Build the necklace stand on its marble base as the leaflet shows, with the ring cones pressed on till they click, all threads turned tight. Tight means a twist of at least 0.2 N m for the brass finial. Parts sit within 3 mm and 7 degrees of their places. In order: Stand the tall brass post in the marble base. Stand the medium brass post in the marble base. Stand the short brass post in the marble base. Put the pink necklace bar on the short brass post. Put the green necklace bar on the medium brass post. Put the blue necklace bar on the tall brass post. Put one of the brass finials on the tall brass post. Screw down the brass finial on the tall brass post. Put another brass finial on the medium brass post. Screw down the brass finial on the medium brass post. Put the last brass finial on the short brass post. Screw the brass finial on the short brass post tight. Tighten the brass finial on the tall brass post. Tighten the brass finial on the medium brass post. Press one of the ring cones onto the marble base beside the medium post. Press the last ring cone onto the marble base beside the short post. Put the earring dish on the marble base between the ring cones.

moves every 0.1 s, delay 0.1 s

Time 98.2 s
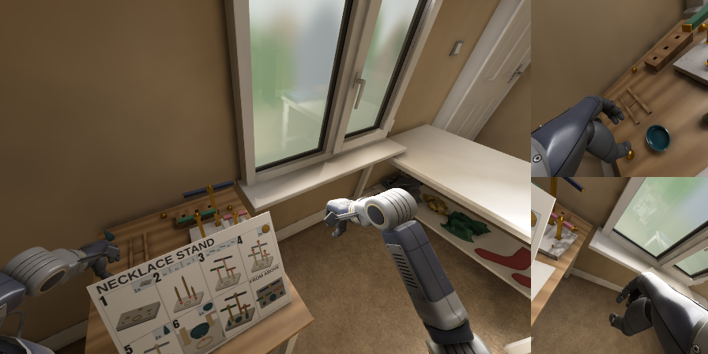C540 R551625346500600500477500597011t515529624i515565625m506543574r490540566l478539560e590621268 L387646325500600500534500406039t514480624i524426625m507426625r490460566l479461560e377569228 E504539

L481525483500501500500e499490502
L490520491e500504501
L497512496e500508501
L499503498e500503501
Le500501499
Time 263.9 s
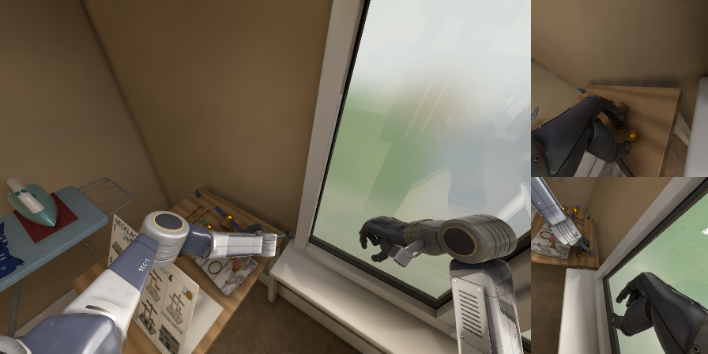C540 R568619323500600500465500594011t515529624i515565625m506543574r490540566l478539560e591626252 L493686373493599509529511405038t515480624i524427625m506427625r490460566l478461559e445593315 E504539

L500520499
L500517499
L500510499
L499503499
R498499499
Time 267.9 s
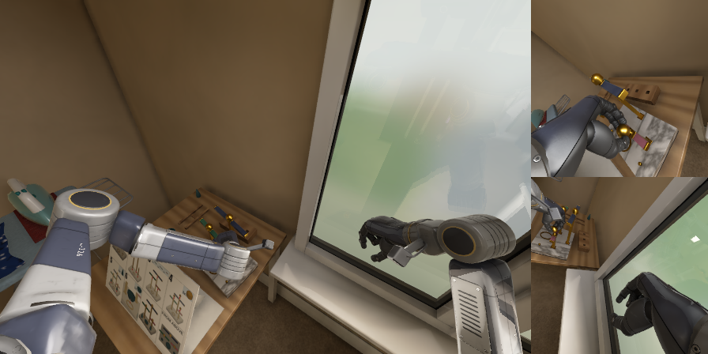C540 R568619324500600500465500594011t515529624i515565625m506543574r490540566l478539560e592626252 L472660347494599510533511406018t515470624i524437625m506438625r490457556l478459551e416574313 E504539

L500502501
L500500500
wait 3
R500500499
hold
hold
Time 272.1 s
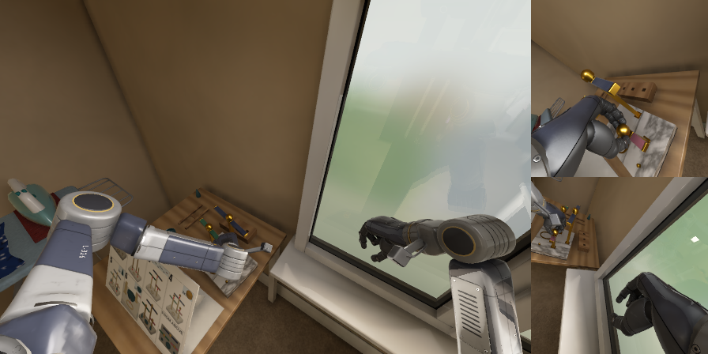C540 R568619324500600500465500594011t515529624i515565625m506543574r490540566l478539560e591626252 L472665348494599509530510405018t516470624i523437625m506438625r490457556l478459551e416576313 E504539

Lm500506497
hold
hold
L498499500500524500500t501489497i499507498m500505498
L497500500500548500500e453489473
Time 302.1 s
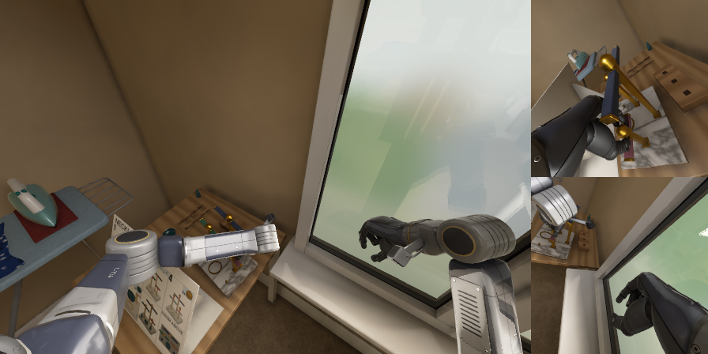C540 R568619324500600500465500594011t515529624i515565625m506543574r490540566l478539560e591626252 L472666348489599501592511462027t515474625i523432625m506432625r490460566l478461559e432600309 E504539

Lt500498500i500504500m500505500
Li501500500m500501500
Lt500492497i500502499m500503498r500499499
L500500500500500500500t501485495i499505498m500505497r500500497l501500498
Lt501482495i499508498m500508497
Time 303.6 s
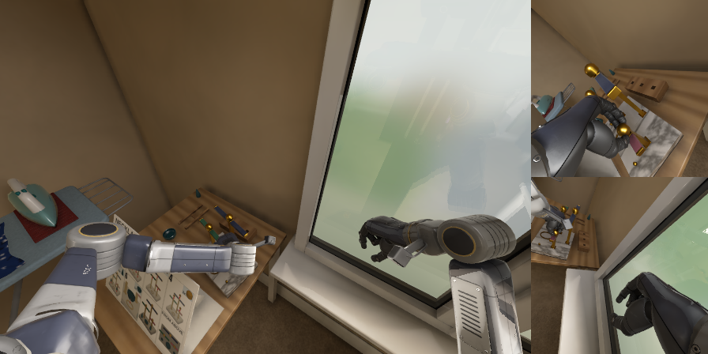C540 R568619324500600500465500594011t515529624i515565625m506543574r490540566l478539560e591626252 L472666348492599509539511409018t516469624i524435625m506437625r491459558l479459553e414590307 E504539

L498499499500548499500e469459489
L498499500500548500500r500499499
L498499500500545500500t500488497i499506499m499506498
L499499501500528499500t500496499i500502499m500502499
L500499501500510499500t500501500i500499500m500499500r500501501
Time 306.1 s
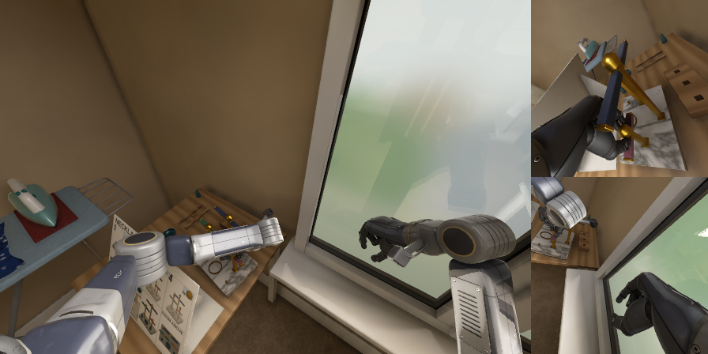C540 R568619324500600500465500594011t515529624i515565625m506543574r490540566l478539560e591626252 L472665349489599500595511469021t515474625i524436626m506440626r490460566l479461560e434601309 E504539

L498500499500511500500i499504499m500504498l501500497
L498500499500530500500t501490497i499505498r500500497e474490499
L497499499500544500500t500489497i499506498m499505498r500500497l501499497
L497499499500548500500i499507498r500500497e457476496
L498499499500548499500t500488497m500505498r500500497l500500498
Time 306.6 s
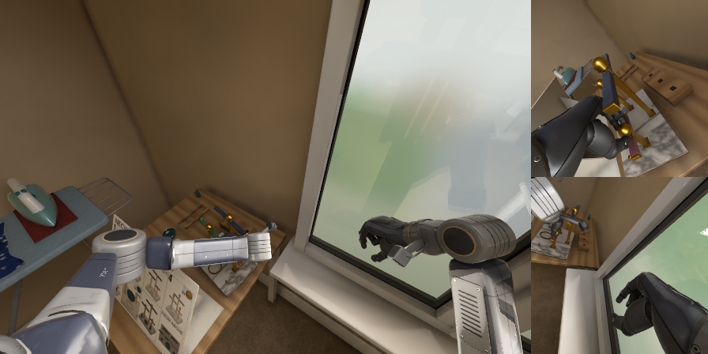C540 R568619324500600500465500594011t515529624i515565625m506543574r490540566l478539560e591626252 L471665349490599505569511429018t516471624i524436625m506441625r490460561l479460555e425598309 E504539

L499499499500548499500t500486496i499508498m500505498r500500497l500500498e458467492
L500499499501548500500t500485495i499509497m500506497l500500498
L500499500501548500500r500499498l500499498e466460490
L500498501500549499500t500485495i498511497m500507497
L500498501500549499500t501485496m500506498r499499499l500499499e481458493
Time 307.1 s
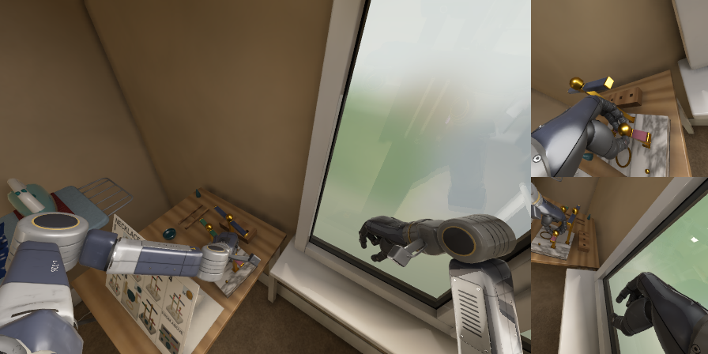C540 R568619324500600500465500594011t515529624i515565625m506543574r490540566l478539560e592626252 L471666349497599511486511402016t515470624i524436625m506441624r491460558l479460552e404580304 E504539

L499498500500538499500t500492498i499505499m500503499
L499498500500518499500t500499500i501500500m500499500r500501501l500501501
L501498501t500501500i500498500m500498500l500501501
L502499501500500499500t500502500i500497500m500497500
L502499500500489500500t500503500i500496500m500496500
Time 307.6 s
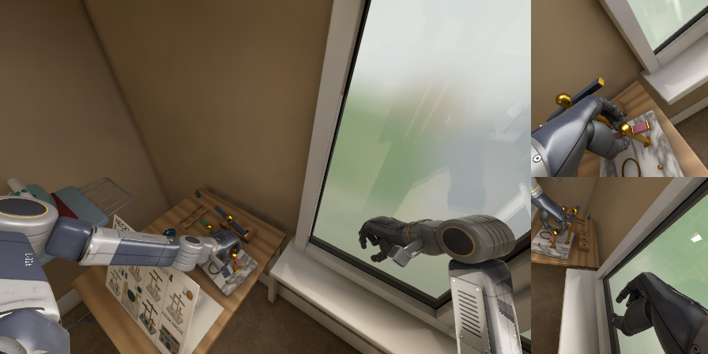C540 R568619324500600500465500594011t515529624i515565625m506543574r490540566l478539560e591626252 L471666349503599511446511417020t516472624i524434626m506440625r490460558l478460553e398568302 E504539

L503499498500469500500i500497500
L503500497500455500500i500499500e516539506
L502500498500451500500m500499500e527542511
L501500499500451501500m500496500r500500502l500500503
L501500500500451501500m500496500e540538512
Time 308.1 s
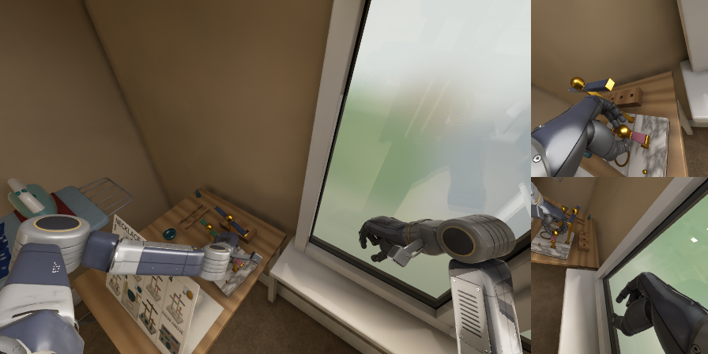C540 R568619324500600500465500594011t515529624i515565625m506543574r490540566l478539560e592626252 L472666349497599511499511401026t515475624i524431625m506436625r490460558l478460553e404581304 E504539

L500500499500450501500r500499504l500500503
L500500499500450501500m500498500r500499504e546530508
L500500499500451501500l501500502
L500499500500451501500m500499501r500500502e544518505
L500500499500462500500t500496500i500505500m500504501r500500503l501501503
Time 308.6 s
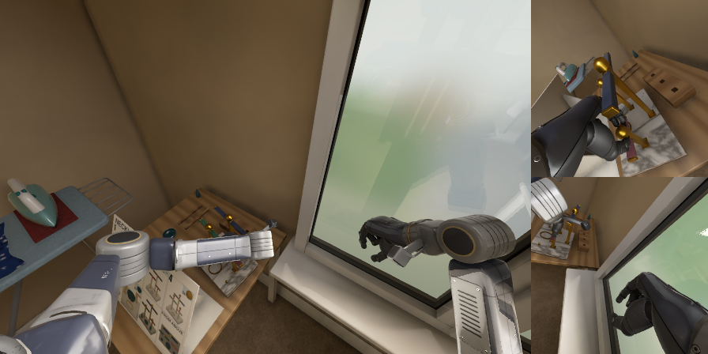C540 R568619324500600500465500594011t515529624i515565625m506543574r490540566l478539560e591626252 L472666349489599503584511447028t515475624i524432625m506432625r490459564l479460557e426599308 E504539

L500500498500482500500
Lt500496500i500506500m500506500
Lt499496500i500506500m500506499
L500499500t499501500i500506500m500501499
L500499500i500506500
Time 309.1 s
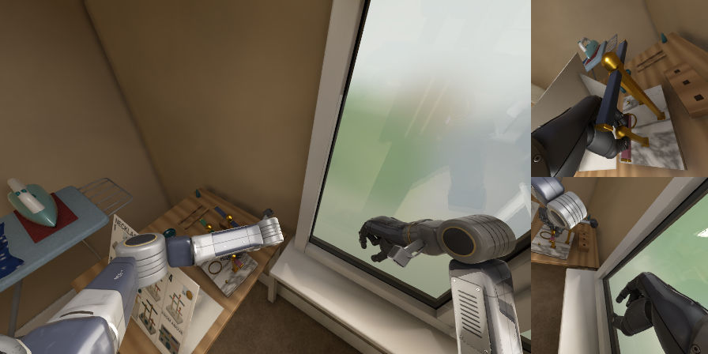C540 R568619324500600500465500594011t515529624i515565625m506543574r490540566l478539560e591626252 L472666349489599500595511470019t515472625i524439626m506436626r490460566l479461560e435602309 E504539

Lt500495499i499502499m500503499
Lt501487497i499503498m500507498r500500498l500499498
Lt502484496i499504498m500507498r500500497l500500497
L499499499500511500500t501486496i499505498l501500497
L499499499500530500500m499507497r500500497l501500497e475490499
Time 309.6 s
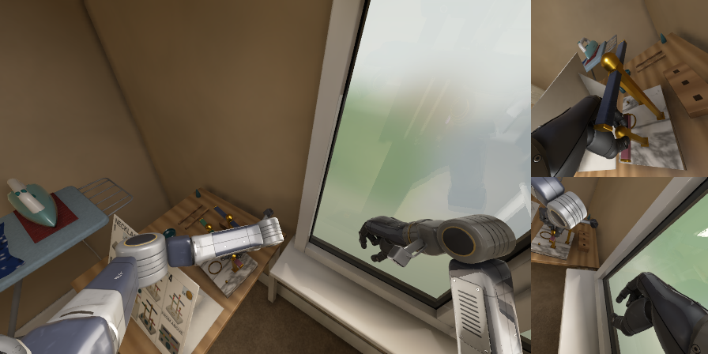C540 R568619324500600500465500594011t515529624i515565625m506543574r490540566l478539560e591626252 L472666349489599500594511467017t515471624i524441625m506437626r490460564l479461557e435602309 E504539

L499499498500544500500m499508497r500500497
L499499497500548500500l500500498e458478496
L499499498501549500500t500486496i498507498r499500497l500500498
L499499498500548499500t500484496i498508498m500509497l500500498e457468492
L500499498500548499500t500483495i498508497m500510496r500499497l500499498
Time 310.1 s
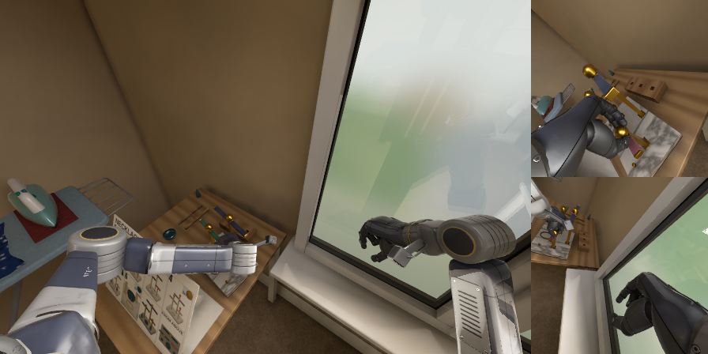C540 R568619324500600500465500594011t515529624i515565625m506543574r490540566l478539560e591626252 L472666349492599509539511409016t516470624i524441625m506437625r490460560l479461554e416593307 E504539

L499499498500548500500e464460490
L499499498500548500500i499508497r500499498l500499499e471457491
L499498499500549499500l500499499
L498498500500538499500t500492498i499504499m500505498e489468496
L499498500501518499500t501500500i499500500m500501500r500500501l500501501
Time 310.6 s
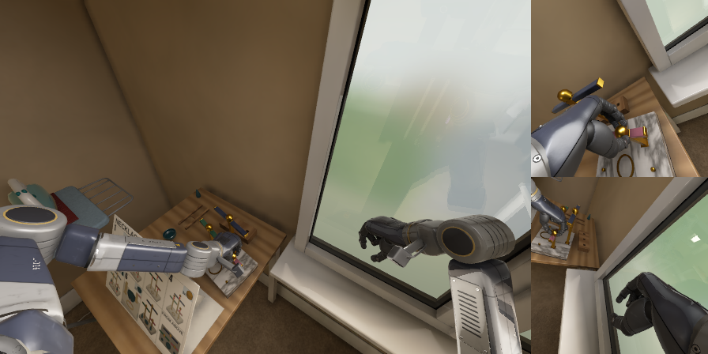C540 R568619324500600500465500594011t515529624i515565625m506543574r490540566l478539560e591626252 L472666348501599511453510412016t516470624i524441625m506437625r490459557l478459552e399573302 E504539

L500498501501505499500t500501500i499498500m500499500l500501501
Lt499502500i500497500m500497500
L500499501500489500500t499503500i500497500m500496500
L500499500500469500500t499504500i500493500m500495500r500500502l501500502e508522504
L500500499500455500500m500497500l501502503
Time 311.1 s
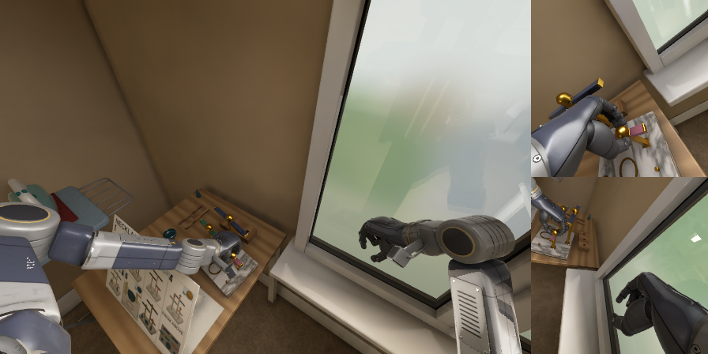C540 R568619324500600500465500594011t515529624i515565625m506543574r490540566l478539560e591626252 L472666348501599511456511411024t516474624i523437626m506433626r490459558l478460552e398570301 E504539

L500500499500451500500t499500500l500501505e526543509
L501500499500450500500r500500502
L501500500500450501500m501500500e541540512
L500500499500450501500r500500502l501500502
L500500499500451501500i501500500r500500502e546529509
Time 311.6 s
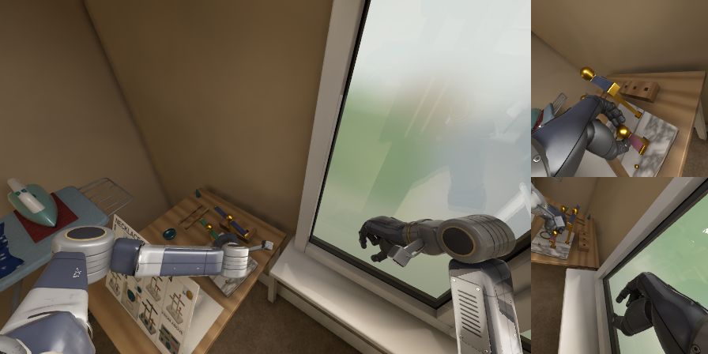C540 R568619324500600500465500594011t515529624i515565625m506543574r490540566l478539560e591626252 L472666349494599509535510407029t515475624i523432626m506431626r490459561l478461558e412591305 E504539

L500500499499451501500
L501499500500451500500r500500502l500500501e545517505
L500500498500462500500t500495500i500506500m500506500r500501503
L500500498500482501500
L499500499t500495500i500506500m500506500
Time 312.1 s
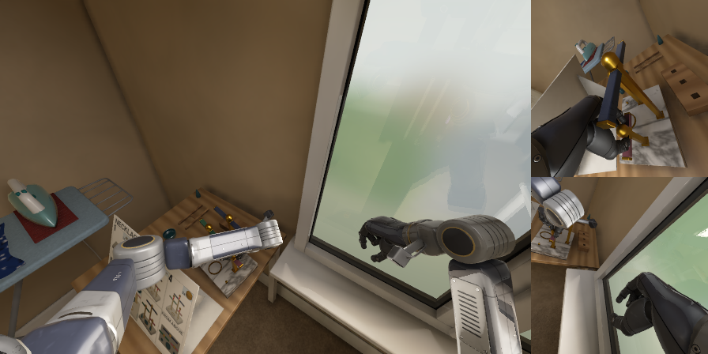C540 R568619324500600500465500594011t515529624i515565625m506543574r490540566l478539560e591626251 L472666348489599500594511469023t515472625i524435626m507434626r490460565l479461560e433603308 E504539

Lt500499500i500502500m500502500
Lt501493498i499504499m500504498r500500499l500500499
Lt501486496i499506498m499506497r500500497l501500497
Lt502482494i498508497m499508496
Lr500500497l501499497
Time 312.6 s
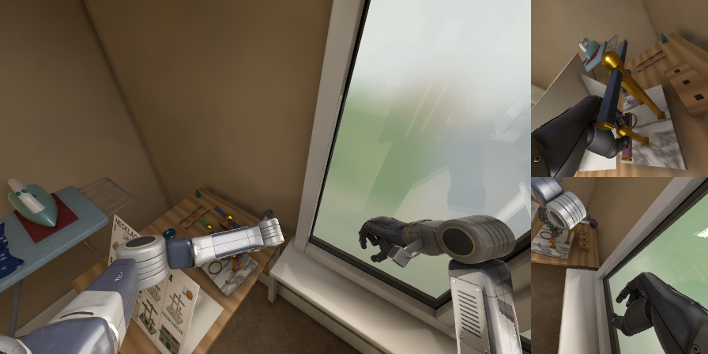C540 R568619324500600500465500594011t515529624i515565625m506543574r490540566l478539560e591626252 L472666348488599500595511469018t515470624i524438626m506437625r490460564l479461558e435603308 E504539

Lt501483495i498509497m500509497r500500497l501500497
Ll500500498
L499499499500503500500r500500497l500500498
L499499499500520500500
L499499499500539499500r499499497l500499498e466488498
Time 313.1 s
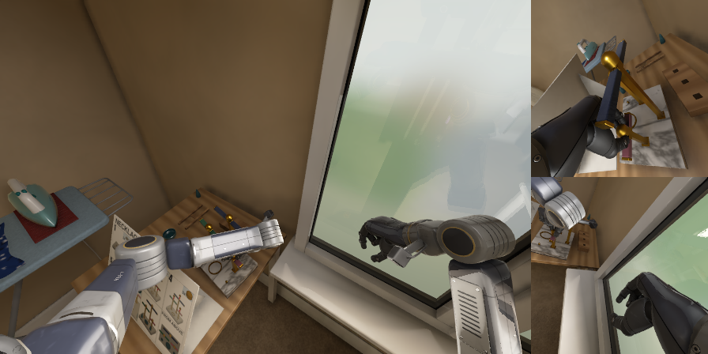C540 R568619324500600500465500594011t515529624i515565625m506543574r490540566l478539560e591626252 L472666348488599500593511464017t515470624i523437625m506437626r491460560l479461554e434603308 E504539

L499499498500547499500
L498499498500548500500e456475495
L499499498501549500500r500499499l500499499
L499499499500549500500e457465491
L499499499500548499500e461460490
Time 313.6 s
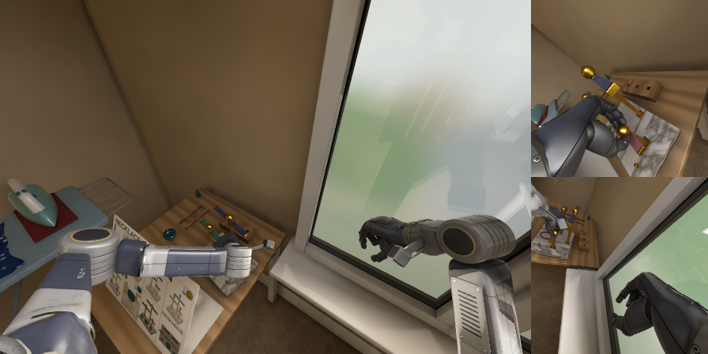C540 R568619324500600500465500594011t515529624i515565625m506543574r490540566l478539560e591626252 L472666348493599509531511405017t515470624i523437625m506437626r490459557l478459552e413593305 E504539

L499499499500548499500t500483495r500499499l500499499
L499499499500548499500e474457491
L499498500500545499500t500487496i499507498m500506497
L499498500500528499500t500496499i500502499m500502499
L500498501500510499500t500501500i500499500m500499500r500501501l500501501
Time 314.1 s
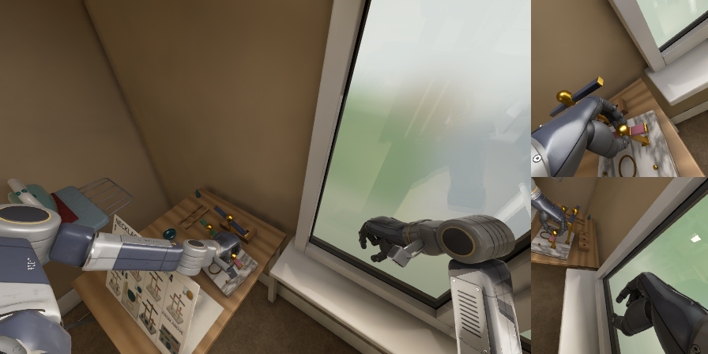C540 R568619324500600500465500594011t515529624i515565625m506543574r490540566l478539560e591626252 L472666348502599511449510415018t515470624i523437625m506437625r490458556l478458551e398571301 E504539

Lt500502500i500498500m500498500
L500499500501497500500t500503500i500497500m500497500
L501499500501479500500t500504500i500496500m500496500e505517502
L501499500500460500500t500503500m500496500
L502499500500452500500t500501500r500501504l500500502e522542508
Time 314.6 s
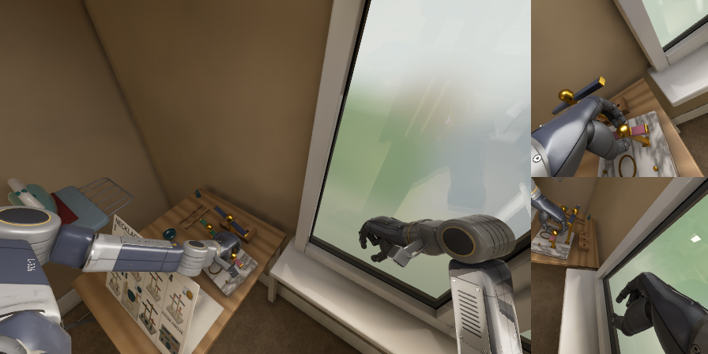C540 R568619324500600500465500594011t515529624i515565625m506543574r490540566l478539560e592626252 L472666348501599512464511407027t515475624i524433625m506433626r490459557l478459552e398572301 E504539

L501500500500451500500i500499500l500500503e532543511
L501500500500451500500r500502504l501501503
L501500499500450501500r500500505l502503504e544538511
L500500499500450501500l501502503
L501500499500450501500r500499503l500501502e547527508
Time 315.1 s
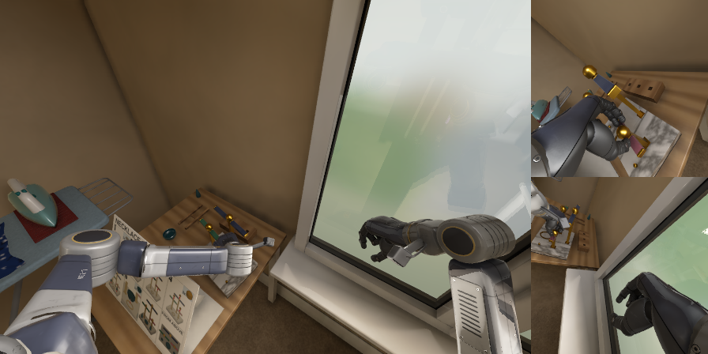C540 R568619324500600500465500594011t515529624i515565625m506543574r490540566l478539560e591626252 L472666349492599508551511415029t515475624i524431626m506431626r490461564l479461557e414594305 E504539

L500500499499450500500l500500501
L500500499500455500500t500496500i500505500m500505500l500499502e541514505
L500501498500472501500t500495500m500506500
Lt500495500i500506500m500506500
Lt500496500i500506500m500506500
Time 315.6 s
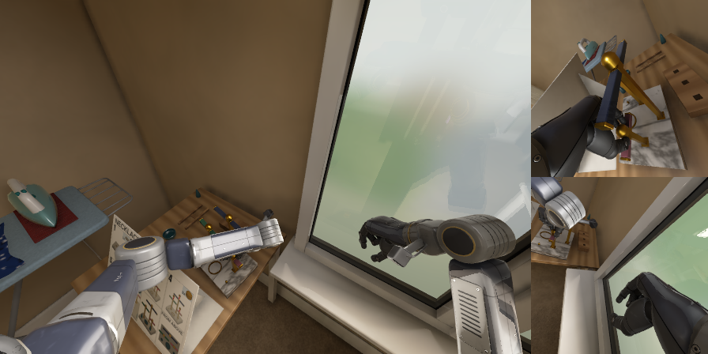C540 R568619324500600500465500594011t515529624i515565625m506543574r490540566l478539560e591626252 L472666348488599500595511470022t515472624i524435626m506435626r490460566l479461559e434604308 E504539

L499499499t500499499i500501499m500502499
Lt500492498i499503499m500503498r500500499l500500499
Lt501485496i499505498m500506497r500500497l500500497
Lt501482495i499508498m500508497l501500497
Lr500500497
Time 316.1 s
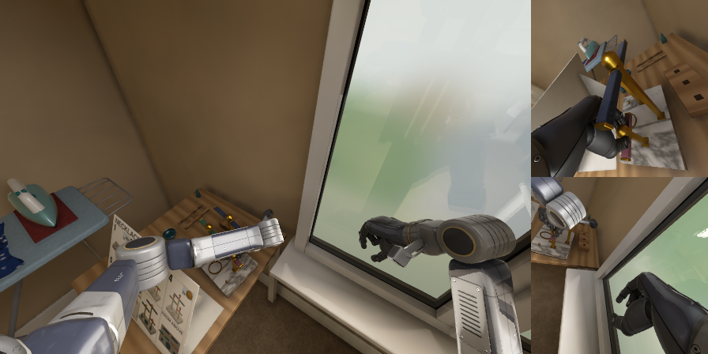C540 R568619324500600500465500594011t515529624i515565625m506543574r490540566l478539560e591626252 L472666348488599500594511469019t515470624i524437625m506437626r490460564l478461558e435604308 E504539

L499499499500503500500t501483495i498509497m499509496r500500497l501499498
L499499499500520500500l500500498
L498499499500539499500r500500497l500500498e466488497
L498498498500547499500l500500498
L498498498500548500500r500499497l500499498e456476495
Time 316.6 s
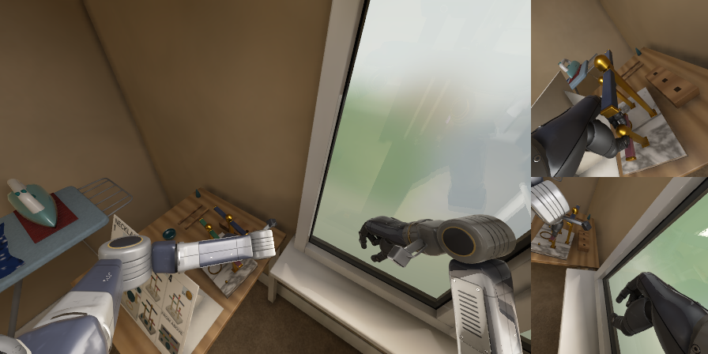C540 R568619324500600500465500594011t515529624i515565625m506543574r490540566l478539560e591626252 L472666348490599504576510436018t516470624i523438625m505437625r491460560l479460554e427602307 E504539

L499499499501548500500
L499498499501548500500l500499498e457465491
L499498499500549500500r499499499
L499499500500549500500e466457490
L499499500500548499500e475455493
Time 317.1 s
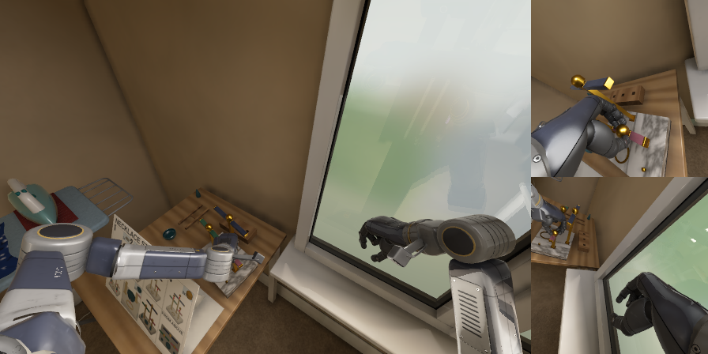C540 R568619324500600500465500594011t515529624i515565625m506543574r490540566l478539560e591626252 L472666348495599510504510401017t516470624i523438625m505438625r490459557l478459552e404586303 E504539

L499498500500545499500t500487496i499506498m501506498r500499499
L499498500500528499500t500496499i500502499m500502499r500499500
L500498501501510499500t500501500i500499500m500499500r500501500
Lt500502500i500498500m499498500r500501500
L500498501500497500500t499503500i500497500m500497500
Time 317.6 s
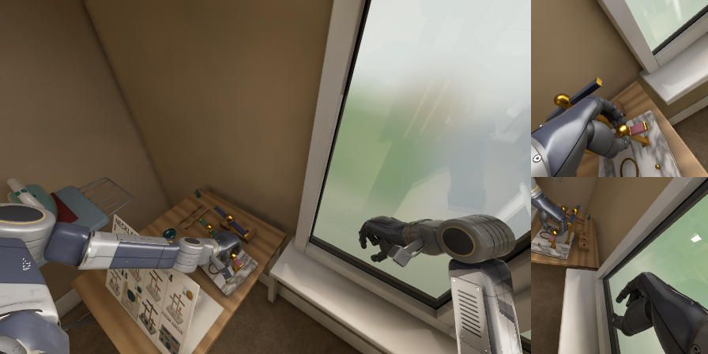C540 R568619324500600500465500594011t515529624i515565625m506543574r490540566l478539560e591626252 L472666348503599511446510417020t517471624i524436625m505437625r490458557l478459551e397570300 E504539

L500499500500479500500t500503500i500497500m500496500e505515502
L502500499500461500500t500503500
L502500499500452500500t500501500i500498500r500500501l500500501e522544507
L501500499500450500500t499500500r500501502
L501500500500451500500t499500500m501499500r500501506l501502505e539541512
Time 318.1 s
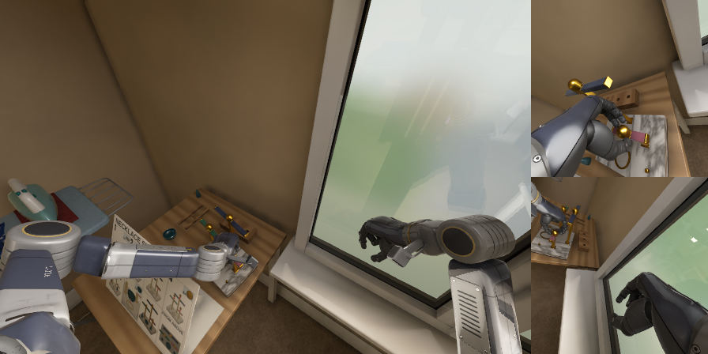C540 R568619324500600500465500594011t515529624i515565625m506543574r490540566l478539560e591626252 L472666349497599511499511401028t516475624i524432625m505432626r490459557l478459552e402582301 E504539

L501500499500451501500r500501504l500501504
L501499499500450501500r500500503e548532510
L500500499500450501500r500500502l500500502
L500500499500451501500r500500502e547520507
L500500498499455501500t500496500i500504500m500505500r500500504l501501503
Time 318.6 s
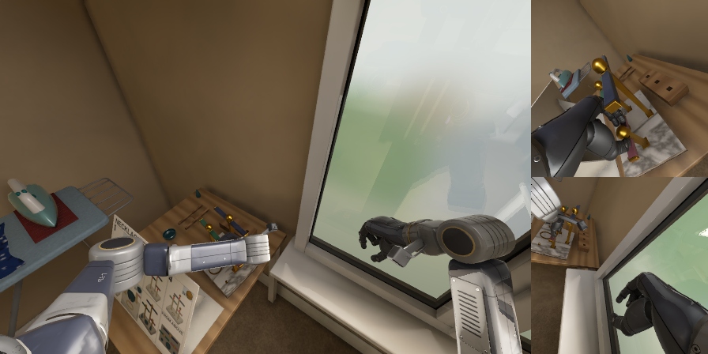C540 R568619324500600500465500594011t515529624i515565625m506543574r490540566l478539560e591626252 L472666349490599504579510439029t515475624i524432625m506431626r490460563l478460557e424601306 E504539

L500500499500472500500t500495500i500505500
L500500499500490500500t500495500i500505500m500506500
Lt500498500i500505500m500503500
Lt500496499i500502500m500502499
Lt501489497i499504499m500505498r500500498l500499498
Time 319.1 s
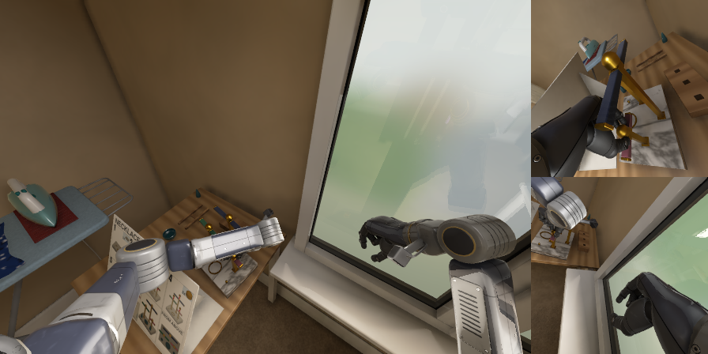C540 R568619324500600500465500594011t515529624i515565625m506543574r490540566l478539560e591626252 L472666348489599500595511470021t515472625i524437626m506436626r490460566l479461559e435605307 E504539

Lt501483494i499506497m500507496r500500497l501500497
Lt501483494i499508497m500508496r500500497l501500497
L499499499t501483495i499509497m499509496r500500497l501500498
Lm499509497r500500497l500500498
L499499499500504500500r500500497l500500498
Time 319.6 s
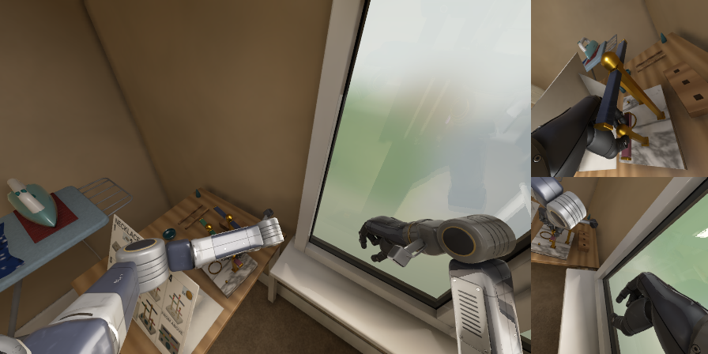C540 R568619324500600500465500594011t515529624i515565625m506543574r490540566l478539560e591626252 L472666348489599500595511469018t516470624i524437625m506437625r490460562l479461556e435605307 E504539

L499499499500520500500r500500497l500500498e483494499
L499499499501538500500
L499499498501547500500r500499497l500499498e458483496
L499499497500548500500
L499499498500548500500e455471493
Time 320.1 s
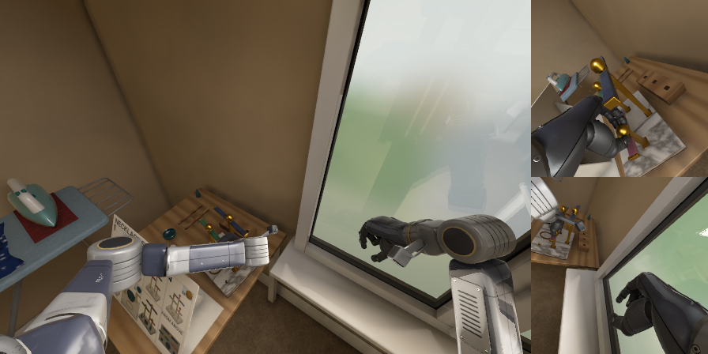C540 R568619324500600500465500594011t515529624i515565625m506543574r490540566l478539560e591626252 L472666348490599506563511423018t516470624i524437625m506437625r490460558l479460553e423600306 E504539

L500499498500548499500r499499499l500499499
L500499498500548499500e460460490
L499499498500545500500
L499499498500528500500r500498499l500499499
L500498499500510499500
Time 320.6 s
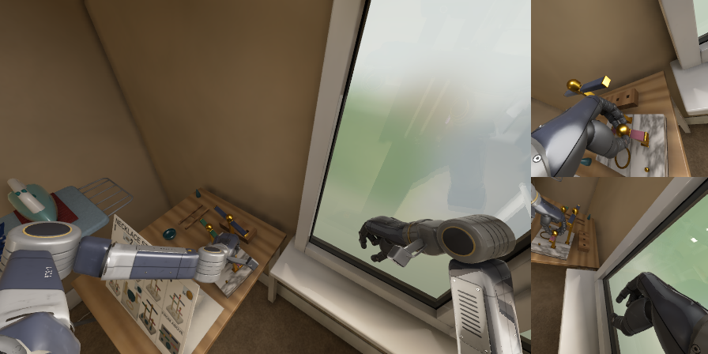C540 R568619324500600500465500594011t515529624i515565625m506543574r490540566l478539560e591626252 L472666348497599511483511402018t516470624i524437625m506437625r490459557l478459551e401582301 E504539

hold
hold
hold
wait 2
L501498500
hold
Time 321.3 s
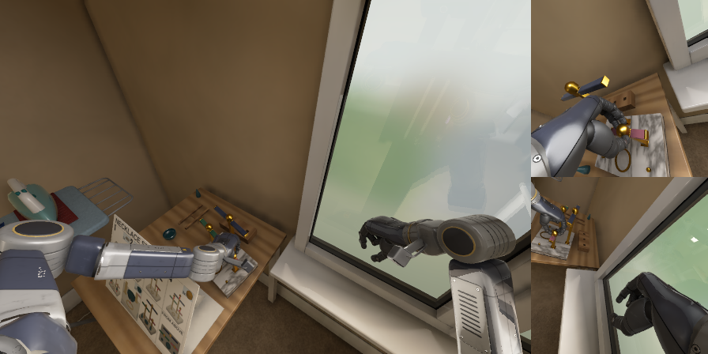C540 R568619324500600500465500594011t515529624i515565625m506543574r490540566l478539560e591626252 L472666348499599511480511403018t516470624i524437625m506437625r490457556l478458551e400580300 E504539

hold
hold
L499498500500521500500e494479500
L498498499500538500500
L496498498500528500500t499483495i498509497
